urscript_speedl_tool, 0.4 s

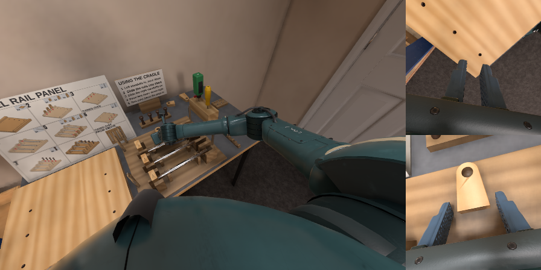R -201 502 450, -40 71 58, 82 1 57, 60. L -481 360 21, 0 100 -1, 90 0 -43, 20. Base. Head -20 48. Camera 527, 0 74 67, 100 0 0

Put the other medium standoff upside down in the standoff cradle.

speedl(in_tool([-0.001, 0.000, 0.001, 0.00, 0.00, 0.00]), a=5) # right
rq_move(221) # right
speedl(in_tool([0.000, 0.000, 0.000, 0.00, 0.00, 0.00]), a=5) # left
rq_move(210) # left
set_base([0.000, 0.000, 0.000])
set_head([0.00, 0.00])
